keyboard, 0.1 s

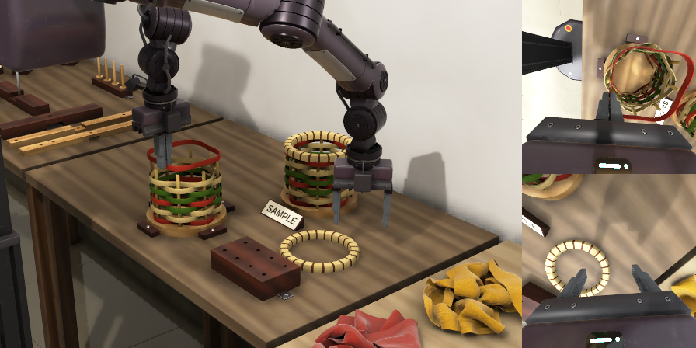R 194 751 1550, 0 100 0, 99 0 -12, 84. L -201 661 1634, 0 100 0, 76 0 65, 2. Base. Camera 821, 0 39 92, 100 1 0

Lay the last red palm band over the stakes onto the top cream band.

L> d1 f4 x2
